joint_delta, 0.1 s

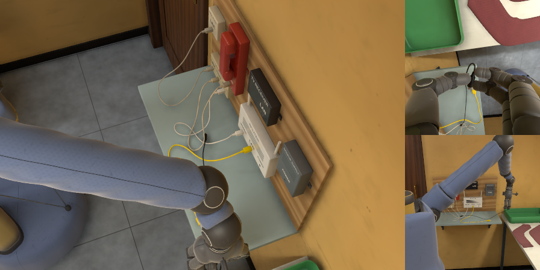R joints 23 136 -69 94 -48 42 -66, 174 -992 136, 4 5 -100, -76 65 0, 4, tips 0 -15 158, 15 13 160, -15 11 160. Torso joints 566. Base. Camera -102 -1177 1238, 41 34 -85, 64 -77 0

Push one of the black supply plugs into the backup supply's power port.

R494510510497493513502496t500502499i500499499m500497499 B500500500
